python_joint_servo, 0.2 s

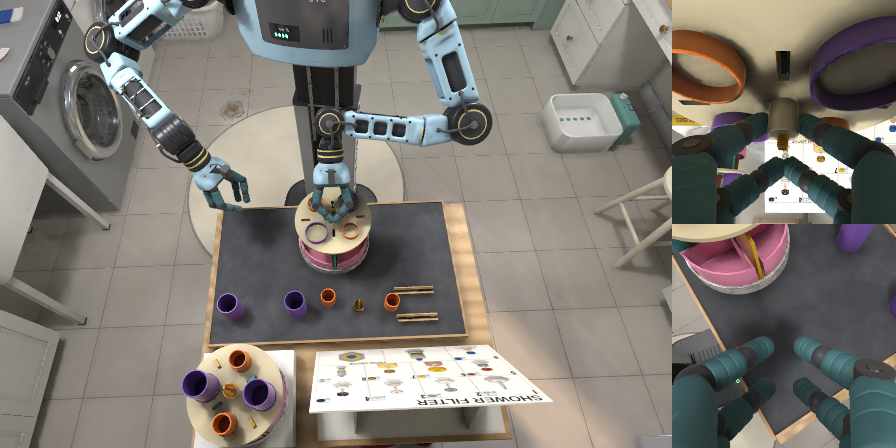R joints 23 61 -48 122 67 -58 68, 403 -138 166, 19 49 -85, 93 -36 0, 14, tips 19 -15 131, 19 15 131, -19 15 131, -19 -15 131. L joints 37 37 -79 128 1 -98 -1, 417 105 180, 66 13 -74, -19 98 0, 15, tips 18 15 130, 19 -16 131, -19 -5 126, -19 5 127. Torso joints 881. Base. Camera 886 197 1034, -47 -8 -88, -15 99 -1
right.servo_j([0.404, 1.059, -0.834, 2.130, 1.176, -1.007, 1.184])
right.gripper.move(0.014)
right.move_thumb(0.019, -0.015, 0.131)
right.move_index(0.019, 0.015, 0.131)
right.move_middle(-0.019, 0.015, 0.131)
right.move_ring(-0.019, -0.015, 0.131)
left.servo_j([0.652, 0.644, -1.379, 2.230, 0.020, -1.709, -0.015])
left.gripper.move(0.015)
left.move_thumb(0.018, 0.015, 0.130)
left.move_index(0.019, -0.016, 0.131)
left.move_middle(-0.019, -0.005, 0.126)
left.move_ring(-0.019, 0.005, 0.127)
torso.move(0.881)
base.move(0.000, 0.000, 0.000)

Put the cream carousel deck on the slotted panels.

right.servo_j([0.404, 1.059, -0.834, 2.129, 1.177, -1.006, 1.183])
left.servo_j([0.652, 0.644, -1.377, 2.231, 0.023, -1.708, -0.015])
left.gripper.move(0.000)
left.move_thumb(0.018, -0.006, 0.120)
left.move_index(0.019, 0.017, 0.111)
left.move_middle(-0.019, 0.015, 0.113)
left.move_ring(-0.019, -0.015, 0.115)
